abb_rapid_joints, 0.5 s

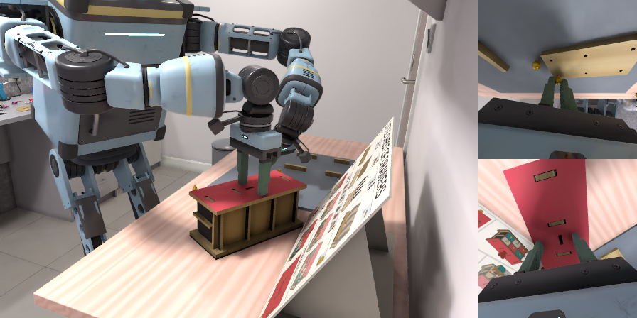R joints 99 3 -81 63 -105 91 158, 562 6 117, 0 0 -100, -99 17 0, 57. L joints 110 41 -119 95 108 -84 -141, 380 267 40, -53 9 -84, -17 -99 0, 12. Torso joints 444. Base. Camera 1037 -539 426, -65 68 -33, 72 70 3
T_ROB_R: MoveAbsJ [99.1,3.2,-81.4,62.8,-105.0,90.9,158.4], vmax, fine, tool0;
T_ROB_R: g_MoveTo 57.4;
T_ROB_L: MoveAbsJ [109.7,40.9,-119.3,95.1,107.9,-83.7,-141.2], vmax, fine, tool0;
T_ROB_L: g_MoveTo 12.2;
Set_torso [444.1];
Set_base [0.0,0.0,0.0];

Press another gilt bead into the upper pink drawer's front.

T_ROB_R: MoveAbsJ [98.9,3.0,-81.6,61.8,-105.1,90.5,157.7], vmax, fine, tool0;
T_ROB_R: g_MoveTo 57.1;
T_ROB_L: MoveAbsJ [115.3,41.5,-117.7,107.9,97.5,-73.9,-127.3], vmax, fine, tool0;
T_ROB_L: g_MoveTo 0.3;
Set_base [0.2,-0.1,0.0];
